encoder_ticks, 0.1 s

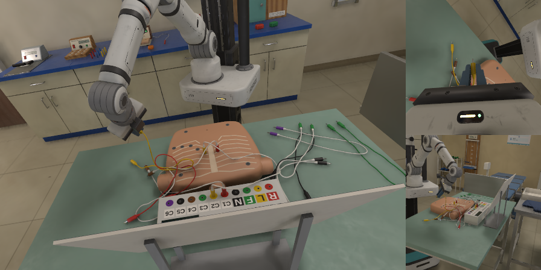R joints -6 44 81 -16 86 -71, 584 -6 968, -46 -32 -83, -89 20 42, 11. Torso joints 499. Base. Camera 992 486 1374, -67 -41 -62, -42 90 -14
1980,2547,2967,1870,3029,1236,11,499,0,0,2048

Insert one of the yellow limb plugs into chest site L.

1979,2551,2922,1960,3061,1060,0,499,0,0,2048
